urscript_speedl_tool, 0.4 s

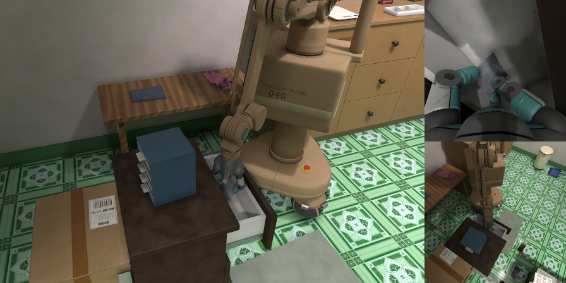R 62 790 825, -8 100 -3, -76 -4 64, 36, tips 0 -40 120, 3 2 116, -36 21 120. Camera 1321, 1 60 80, 100 -2 0

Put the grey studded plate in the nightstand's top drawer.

speedl(in_tool([-0.005, -0.004, -0.044, 0.00, 0.00, 0.00]), a=5)
rq_move(176)
set_thumb([0.000, -0.005, 0.003])
set_index([0.001, 0.002, -0.006])
set_middle([-0.008, 0.005, 0.002])
